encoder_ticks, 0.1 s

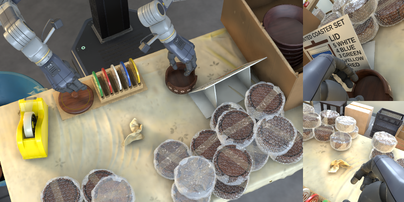R joints 68 76 -58 78 91 -78 10, 547 -357 181, -2 46 -89, 100 4 0, 19, tips 15 23 125, 15 71 126, 6 43 75, -10 41 66, -21 39 59. L joints -24 60 -21 60 -18 -105 65, 597 -24 83, 0 1 -100, -83 -56 0, 25, tips 15 -29 124, 21 -72 126, 4 -65 125, -12 -49 112, -24 -50 110. Torso joints 425. Camera 1364 -508 1408, -46 22 -86, 46 89 -2
2827,2908,1385,2932,3078,1161,2156,19,15,23,125,15,71,126,6,43,75,-10,41,66,-21,39,59,1769,2733,1813,2727,1847,859,2783,25,15,-29,124,21,-72,126,4,-65,125,-12,-49,112,-24,-50,110,425

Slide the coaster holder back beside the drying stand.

2826,2908,1384,2932,3078,1161,2157,19,15,23,124,15,71,126,6,43,74,-10,41,66,-21,39,59,1774,2711,1814,2731,1851,882,2782,25,15,-29,124,21,-72,126,4,-65,125,-10,-39,104,-20,-39,105,425
